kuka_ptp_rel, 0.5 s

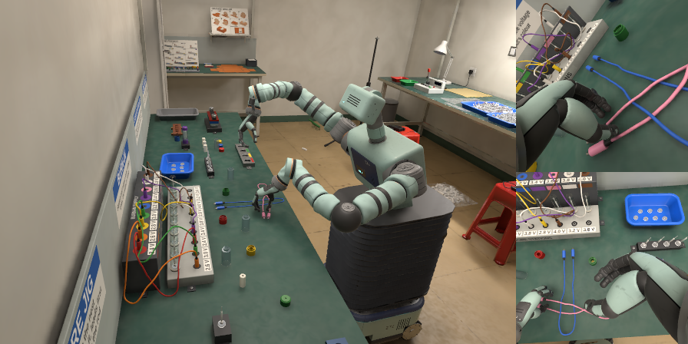R joints 141 77 -99 92 143 -83 116, 613 -164 218, -16 70 -70, 69 -42 -58, 30, tips 12 18 104, 20 61 105, 6 60 105. L joints 95 43 -61 106 79 -101 98, 603 16 17, 1 1 -100, -97 23 0, 21, tips 13 -22 105, 20 -56 106, 5 -56 106. Torso joints 71. Base. Camera 978 1099 747, -27 -85 -45, -96 28 5

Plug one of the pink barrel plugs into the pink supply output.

R: GRIP(30.3)
L: PTP_REL {A1 -0.37, A2 0.02, A3 -0.09, A4 -0.02, A5 -0.50, A6 0.35, A7 -0.19}
L: GRIP(12.5)
L: SET_thumb({thumb_x 0.7, thumb_y -5.8, thumb_z 0.0})
L: SET_index({index_x 0.0, index_y 6.5, index_z 0.5})
L: SET_middle({middle_x 0.0, middle_y 5.0, middle_z 0.0})
